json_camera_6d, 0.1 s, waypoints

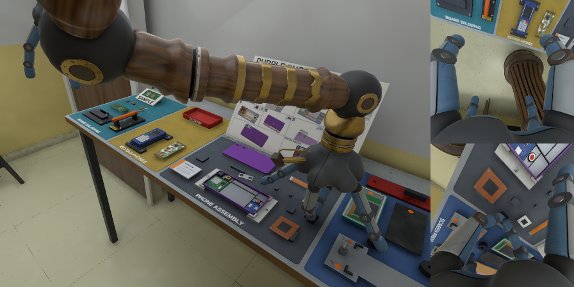R 227 155 588, -4 85 53, 69 -36 63, 2, tips 0 -11 179, 135 0 166, 0 11 179, -138 0 164. L -360 -197 672, -3 85 52, 93 -16 32, 195, tips 0 110 179, 110 0 179, 0 -110 179, -110 0 179. Camera 469, 3 -85 -53
{"right": {"position": [0.227, 0.155, 0.588], "rotation": [-0.721, -0.390, 0.573, 0.692, -0.361, 0.625], "gripper": 0.002, "thumb": [0.000, -0.011, 0.179], "index": [0.135, 0.000, 0.166], "middle": [0.000, 0.011, 0.179], "ring": [-0.138, 0.000, 0.164]}, "left": {"position": [-0.360, -0.197, 0.672], "rotation": [-0.358, -0.500, 0.788, 0.933, -0.162, 0.321], "gripper": 0.195, "thumb": [0.000, 0.110, 0.179], "index": [0.110, 0.000, 0.179], "middle": [0.000, -0.110, 0.179], "ring": [-0.110, 0.000, 0.179]}}

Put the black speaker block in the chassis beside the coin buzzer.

{"right": {"position": [0.221, 0.146, 0.587], "rotation": [-0.722, -0.389, 0.573, 0.691, -0.361, 0.626], "gripper": 0.000, "thumb": [0.000, -0.009, 0.178], "index": [0.141, 0.000, 0.162], "middle": [0.000, 0.008, 0.177], "ring": [-0.141, 0.000, 0.163]}, "left": {"position": [-0.361, -0.197, 0.671], "rotation": [-0.352, -0.500, 0.791, 0.935, -0.156, 0.318], "gripper": 0.195, "thumb": [0.000, 0.110, 0.179], "index": [0.110, 0.000, 0.179], "middle": [0.000, -0.110, 0.179], "ring": [-0.110, 0.000, 0.179]}}
